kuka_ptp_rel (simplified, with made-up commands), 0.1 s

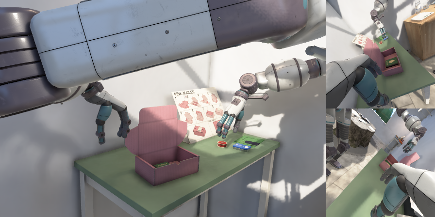R joints 56 75 -70 104 111 -51 -82, 529 -374 918, 17 0 -99, -1 100 0, 93, tips 21 1 153, 30 115 154, 5 114 154. L joints 71 54 -73 97 102 -60 -50, 637 204 992, 0 0 -100, -13 99 0, 70, tips 21 -13 153, 30 -103 155, 6 -104 155. Torso joints 566. Base. Camera -67 669 1267, 69 -69 -21, -70 -71 3

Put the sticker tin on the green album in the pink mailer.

R: PTP_REL {A1 -0.79, A2 0.58, A3 0.61, A4 -2.12, A5 1.82, A6 -1.62, A7 -3.63}
R: GRIP(92.5)
L: GRIP(70.6)
